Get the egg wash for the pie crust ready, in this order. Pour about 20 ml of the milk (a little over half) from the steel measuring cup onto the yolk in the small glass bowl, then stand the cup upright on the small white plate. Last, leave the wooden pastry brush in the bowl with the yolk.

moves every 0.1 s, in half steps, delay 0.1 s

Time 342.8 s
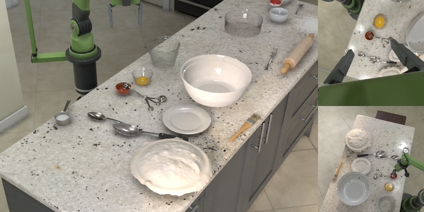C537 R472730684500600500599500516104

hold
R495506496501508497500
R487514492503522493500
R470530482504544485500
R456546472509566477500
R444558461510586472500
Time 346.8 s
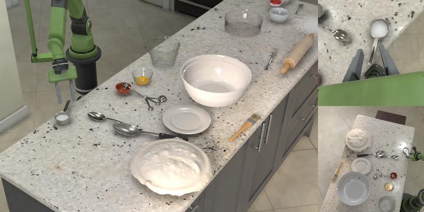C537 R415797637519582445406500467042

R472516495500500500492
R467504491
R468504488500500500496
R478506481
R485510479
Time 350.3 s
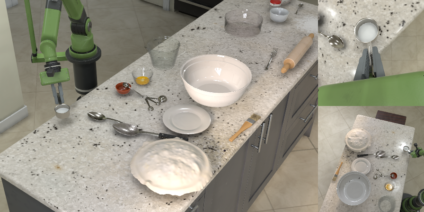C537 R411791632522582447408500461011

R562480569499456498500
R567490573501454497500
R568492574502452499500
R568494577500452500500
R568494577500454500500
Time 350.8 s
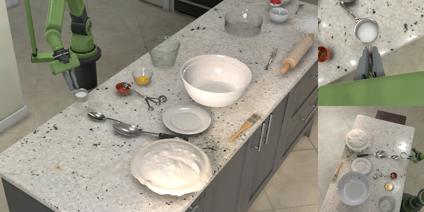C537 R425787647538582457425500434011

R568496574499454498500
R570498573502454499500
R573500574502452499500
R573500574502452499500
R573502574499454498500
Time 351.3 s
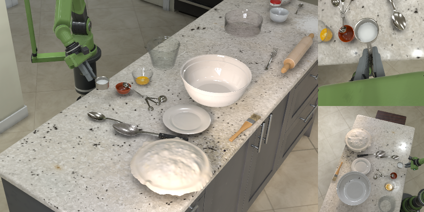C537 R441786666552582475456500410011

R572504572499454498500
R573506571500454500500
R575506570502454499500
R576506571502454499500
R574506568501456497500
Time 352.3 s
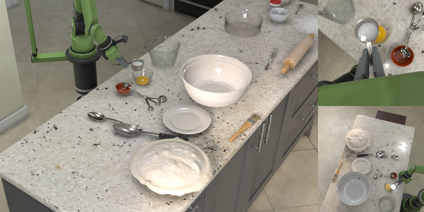C537 R474789698555582516527500404011

R505500504501496497500
hold
hold
hold
hold
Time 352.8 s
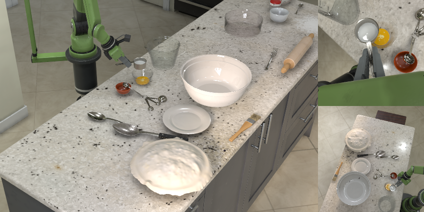C537 R476789700556581518531500405011

hold
hold
hold
hold
hold
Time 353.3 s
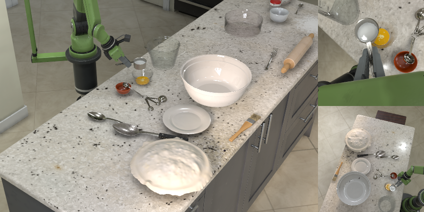C537 R476789700556581518531500405011

hold
R500500500509500503500
R500500500522500507500
R500500500531500510500
R500500500537500511500
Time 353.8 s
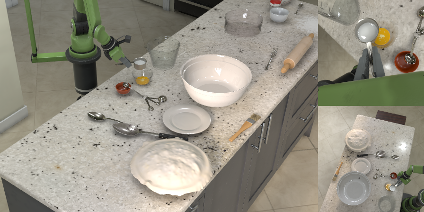C537 R476789700554581523531507405011

R500500500538502513500
R500500500538502513500
R500498500534500511500
R500496500532500507500
R500496500530500508500
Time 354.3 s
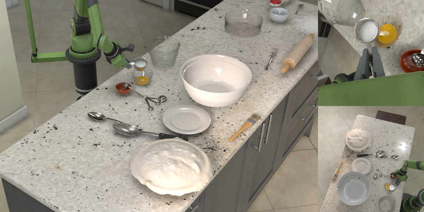C537 R476789700546576547528538412011

R502496499530500508500
R502496499527500508500
R501496497526500506500
R501496497526500506500
R501496497525500507500
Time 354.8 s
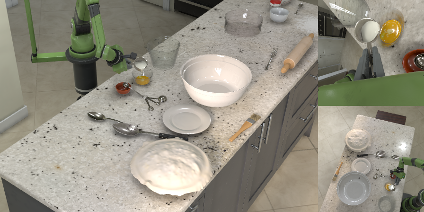C537 R476788700541565564524559423011

R502496499522500507500
R502498499521500505500
hold
R500500500506500501500
hold
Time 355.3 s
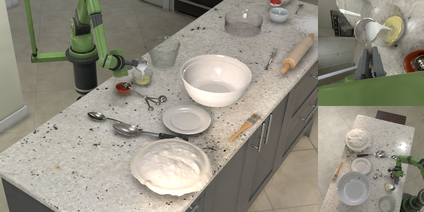C537 R476788699538555575521573435011

hold
hold
hold
hold
hold
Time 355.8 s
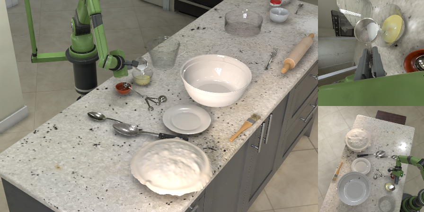C537 R476788700538555575521574435011

hold
hold
hold
hold
hold
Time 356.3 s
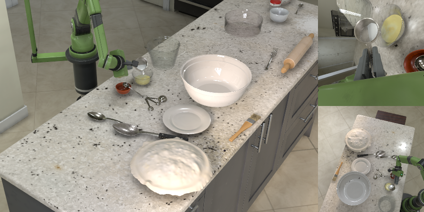C537 R476787700538555575521573435011

hold
hold
hold
hold
hold
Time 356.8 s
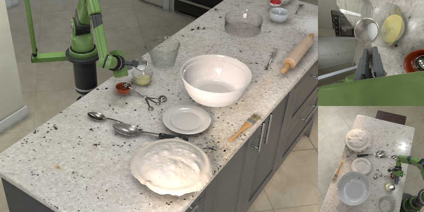C537 R476787700538555575521573435011

R500500500488500496500
R500502500477500494500
R499504503467500491500
R499506503466500489500
R499504503463500489500
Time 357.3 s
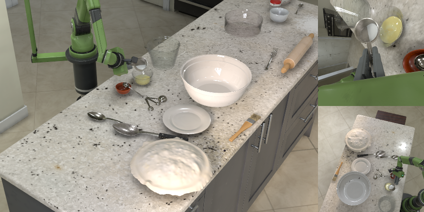C537 R476788700540563567523564427011

R498504501463500489500
R498504501466500489500
R500504500472500490500
R500502500481500494500
hold
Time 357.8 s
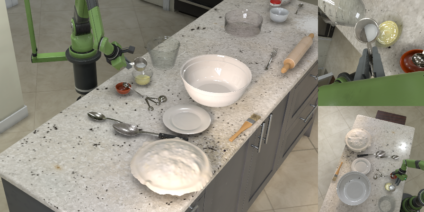C537 R476789700546575547528538412011

hold
hold
hold
hold
R500500500489500498500
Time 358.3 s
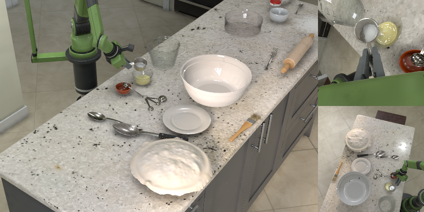C537 R476789700547576544528534410011

R502500499478500493500
R502498499466500489500
R501498494460500488500
R509496484462502490500
R522494468470506492500
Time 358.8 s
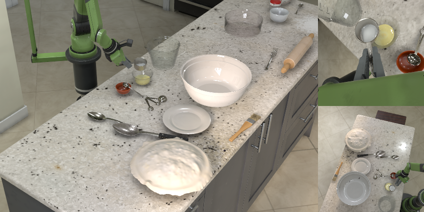C537 R476789700552581529530515406011

R537494445484510494500
R551492426493514497500
R557492414499516498500
R562492411500518500500
R563494408500518500500
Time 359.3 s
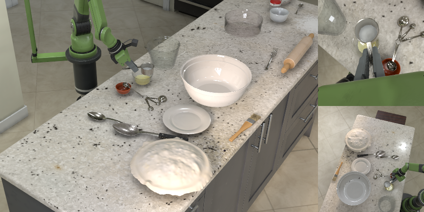C537 R485788686556582513522500402011

R562494406499520498500
R562496406499520498500
R561498405499520498500
R562502404500520500500
R562506404500520500500
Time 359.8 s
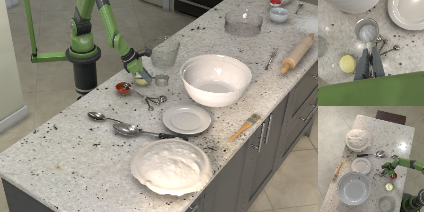C537 R501787664558582504507500400011

R562508404500522500500
R560510403499522498500
R558510404499522498500
R556512405499522498500
R551518416499520498500
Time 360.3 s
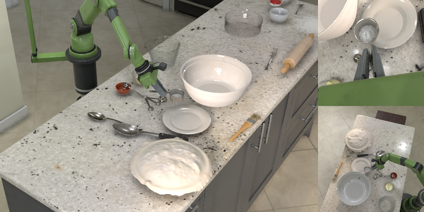C537 R515789641557582495490501401011

R542524430500516500500
R525528456498510501500
R513528476
R504518492499502498500
hold
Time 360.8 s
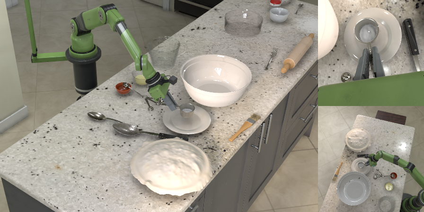C537 R524794627556582488479500402011

R500500500
hold
hold
hold
hold
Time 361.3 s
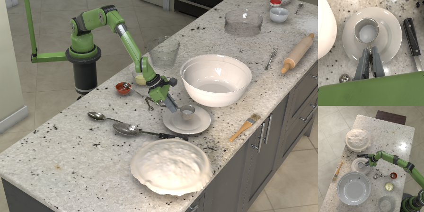C537 R524795626557581488478500402011

hold
R499508498
R499518498
R499526498
R499526498
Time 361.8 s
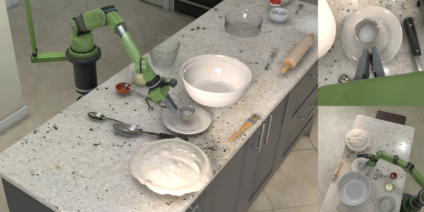C537 R524797626557581488478500402011

R500524500
R500518500498500501500
R500512500
R500504500500500500516
hold
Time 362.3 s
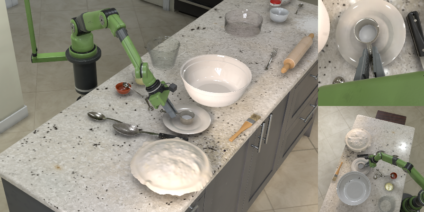C537 R524802626556582487478499402011

hold
hold
R500500500499500498500
R497498502498500489500
R492492503495500479500
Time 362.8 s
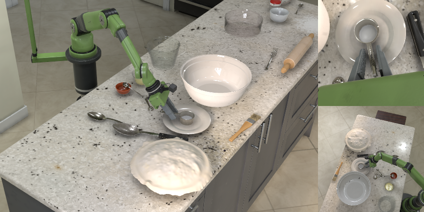C537 R524802626557581487478500402027

R488490504493500468500
R487488502492500464500
R485488503491500462500
R484486501490500461500
R484488501490500461500
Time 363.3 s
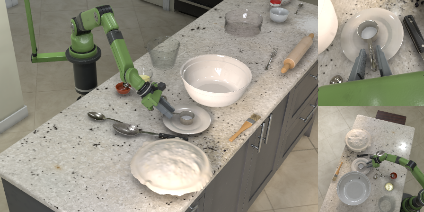C537 R522800627574565484478500402027

R484488501490500461500
R484490501490500461500
R483490504490500461500
R483492504492500464500
R485492503492500471500
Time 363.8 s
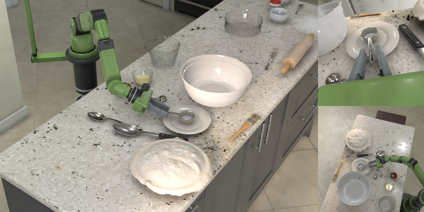C537 R517797628592533479478500402027

R491496501495500482500
hold
R500500500
R500500500500500500473
hold
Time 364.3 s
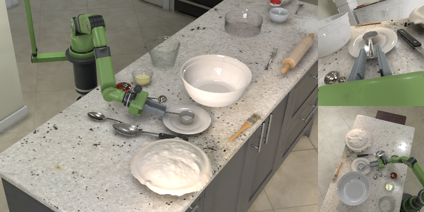C537 R516796628595522478478500403027

hold
hold
hold
hold
hold
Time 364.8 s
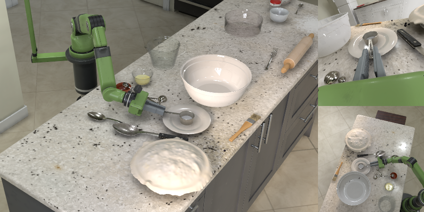C537 R516796628595522478478500403013

hold
R500490500
R502478499
R507462495
R518456490500504500500
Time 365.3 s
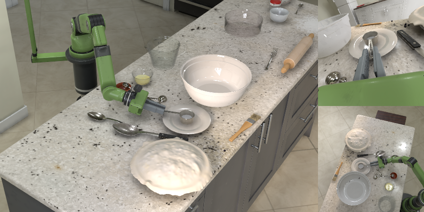C537 R516794628595522478478500403012

R538464478500512500500
R561480465500518500500
R575494458502522499500
R577500454502524499500
R579502453500526500500
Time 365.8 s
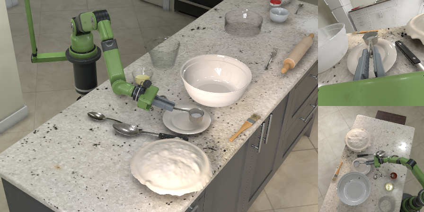C537 R526788622592523469468500405012

R576504452500524500500
R571506456500522500500
R565506457499520498500
R560508461499518498500
R559508462500516500500
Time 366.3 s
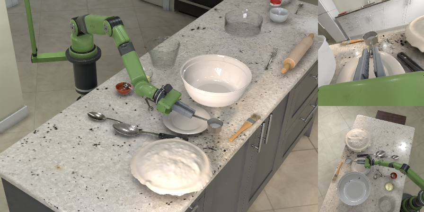C537 R544789611585523452451500413012

R557508463500516500500
R558510460500516500500
R554512463500514500500
R548510467500512500500
R537508477
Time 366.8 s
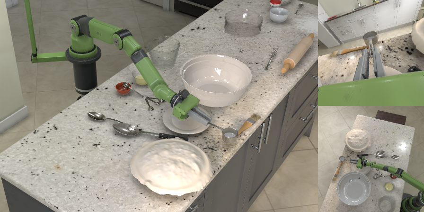C537 R558791602578523442440501420012

R524506481497506499500
R511502488
R504500495499504498500
hold
hold
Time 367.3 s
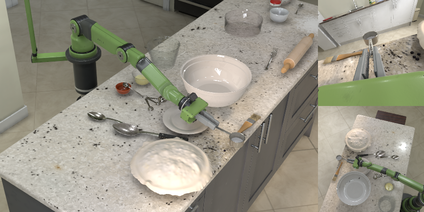C537 R563792598575522438437500423012

hold
R499508498
R502516499
R502524499498502501500
R502522499
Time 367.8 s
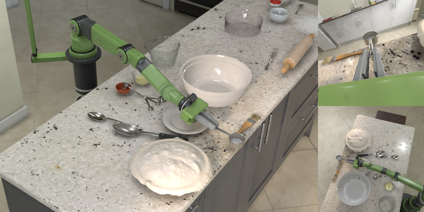C537 R563793598575522438436500423012

R500514500499502498500
R501506502499500498500
R506498508499494498500
R511498516500486500500
R510500522500482500500
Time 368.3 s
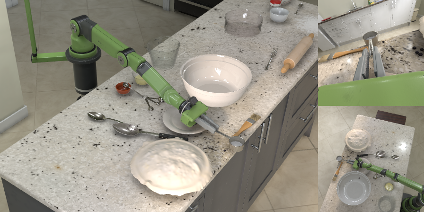C537 R564797599575522438436500423012

R508502526501480502500
R498500526500484500500
R487500526500488500500
R474498525500494500500
R467498525
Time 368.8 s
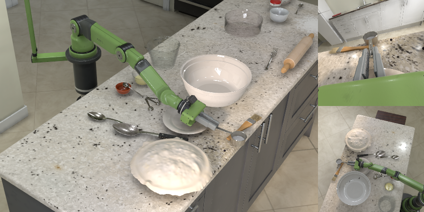C537 R564797605583522448447500415012

R463498523501498502500
R463498523502498503500
R464498525502496503500
R465498527501496502500
R465498527501492502500
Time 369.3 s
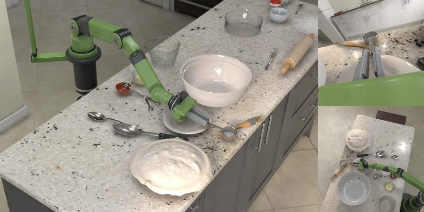C537 R556796610584524451449500414012

R468498527501490502500
R468498527502484503500
R469500529501482502500
R468500524501480502500
R470500523501480502500
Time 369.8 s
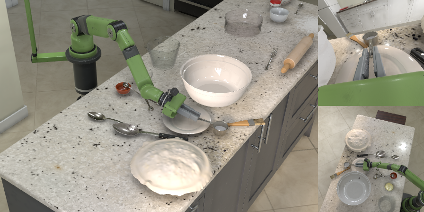C537 R548796617588526459458500409012

R471498518
R470498513
R471500508498502501500
R473498504498506501500
R485488503499504498500
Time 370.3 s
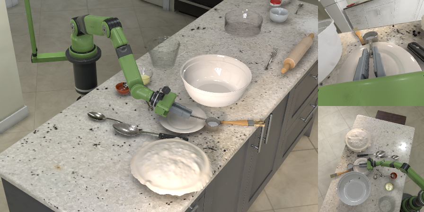C537 R540796621590527467465500406012

R496476501498500494500
R503466498497496492500
R503468498498498494500
R502478499499498496500
R500492500
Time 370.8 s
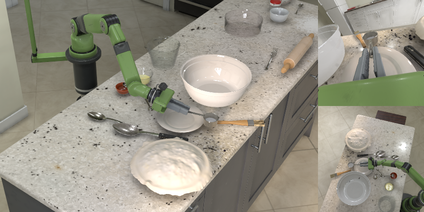C537 R539790621591523466465500406012

R501498497499500498500
hold
R500500500
hold
hold
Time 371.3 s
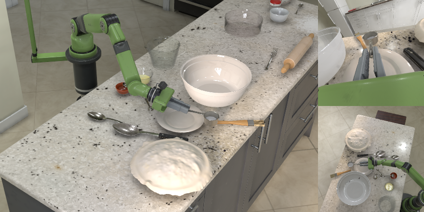C537 R539789621591522466465500406012

R489500505
R474500508
R454498515500498500500
R439498520
R423498526
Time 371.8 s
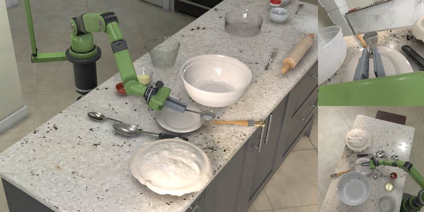C537 R534789623591522466465499406012

R414498527502498499500
R411498530500496500500
R412500531500496500500
R416504529
R425510525
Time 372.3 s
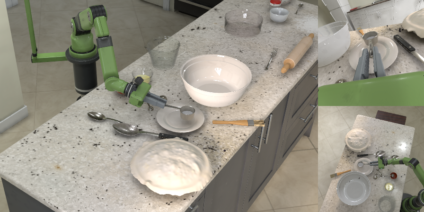C537 R512789630592522468467500406012

R451524517500498500500
R477534509
R494536502
R497528499
R500516500
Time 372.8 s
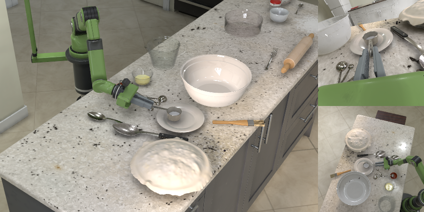C537 R503794633592522469468500405012

R500506500
hold
hold
R500502500500500500522
hold
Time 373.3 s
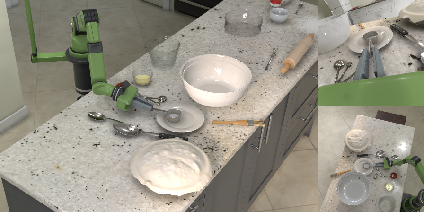C537 R503796633592522469468500405012

hold
hold
hold
hold
R498490501501500502500
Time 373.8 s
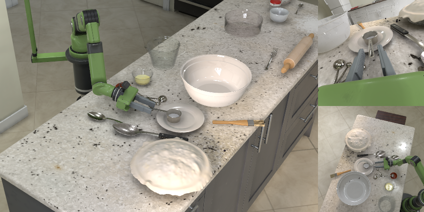C537 R503796633592522469468500405035

R497478502502498503500
R500458500503498508500
R506444498504496509500
R532444490504494512500
R567462481506494515500
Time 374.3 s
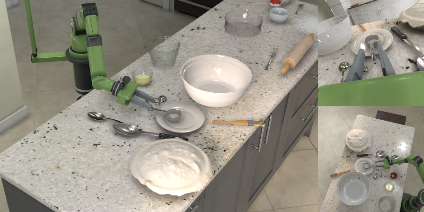C537 R503789633592526471469500405035

R598480473504494517500
R610488470504494517500
R610496470503494515500
R603502473504496512500
R596508477502496511500
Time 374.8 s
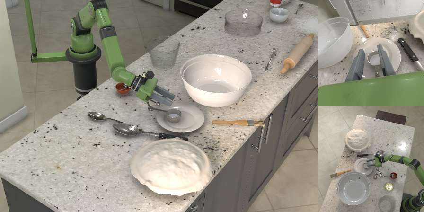C537 R525784627589539477475500403035

R590512482503498508500
R586514484503498508500
R585518485502498506500
R584520484501498504500
R582524485501498504500
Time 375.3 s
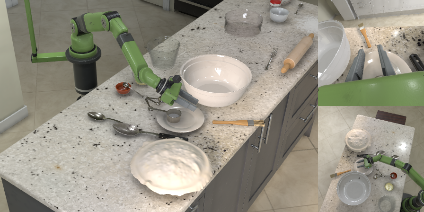C537 R547786622586546480477500403035

R574522488
R558518492502500503500
R534514493501500502500
R518508498
hold
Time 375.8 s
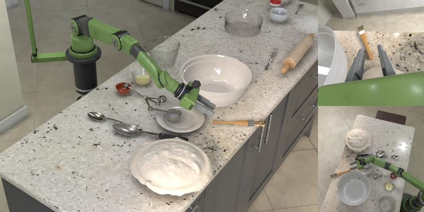C537 R562790620585549481478501402035

hold
hold
hold
hold
R500514500
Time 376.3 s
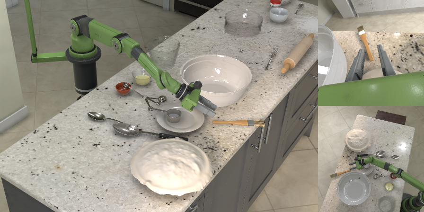C537 R563791620585549481478500402035

R503528501501502502497
R509544503
R515546507498502501500
R516544509
R516534509
